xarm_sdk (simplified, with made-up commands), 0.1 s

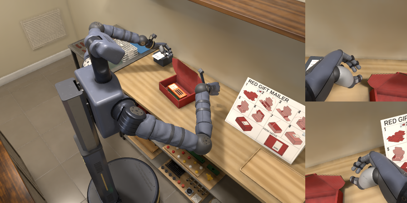R 648 -68 981, 24 66 -71, 94 -35 0, 14, tips 15 32 125, 24 62 125, 6 61 125, -10 40 66, -22 39 60. L 637 349 981, 28 -64 -71, -92 -40 0, 14, tips 15 -32 124, 24 -61 125, 6 -61 125, -10 -40 66, -22 -40 59. Base. Camera -174 -882 1975, 34 63 -70, 86 -51 -5
right.set_servo_cartesian([647.7, -67.6, 980.9, -179.8, -44.9, 69.5])
right.set_gripper_position(123)
right.move_thumb(15.2, 32.5, 124.6)
right.move_index(23.5, 61.5, 125.3)
right.move_middle(6.2, 61.2, 125.1)
right.move_ring(-9.8, 40.3, 65.9)
right.move_little(-21.6, 39.2, 59.6)
left.set_servo_cartesian([636.6, 349.3, 980.5, -179.8, -44.8, -66.5])
left.set_gripper_position(121)
left.move_thumb(15.0, -32.4, 124.4)
left.move_index(23.8, -61.0, 125.2)
left.move_middle(6.2, -61.1, 125.4)
left.move_ring(-9.8, -39.9, 65.8)
left.move_little(-21.6, -39.5, 59.0)
base.move(0.0, 0.0, 0.0)

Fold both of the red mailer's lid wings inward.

right.set_servo_cartesian([646.7, -56.6, 980.7, -179.8, -44.9, 68.8])
right.set_gripper_position(127)
right.move_thumb(15.3, 32.2, 124.7)
right.move_index(23.6, 61.7, 125.4)
right.move_middle(6.2, 61.1, 125.1)
right.move_ring(-9.9, 40.0, 66.5)
right.move_little(-21.3, 38.9, 60.2)
left.set_servo_cartesian([635.7, 338.4, 979.8, -180.0, -45.0, -65.7])
left.move_thumb(15.2, -32.6, 124.4)
left.move_middle(6.2, -60.7, 124.6)
left.move_ring(-9.9, -39.9, 65.0)
left.move_little(-21.4, -39.5, 59.1)
